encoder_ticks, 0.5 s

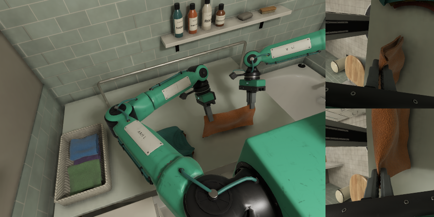R joints 97 39 -116 101 -51 77 -46, 466 -157 139, -56 22 -80, 83 14 -54, 5. L joints 78 24 -89 94 112 -96 -21, 469 44 144, -57 -6 -82, 82 -4 -57, 5. Torso joints 695. Base. Camera 5 320 820, 66 -10 -74, -29 -95 -13
3156,2496,728,3200,1465,2926,1528,5,2937,2325,1041,3116,3328,957,1813,5,695,0,0,2048

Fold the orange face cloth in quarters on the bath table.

3127,2447,722,3087,1489,2961,1465,0,2924,2290,1037,3004,3319,927,1738,4,693,0,0,2048
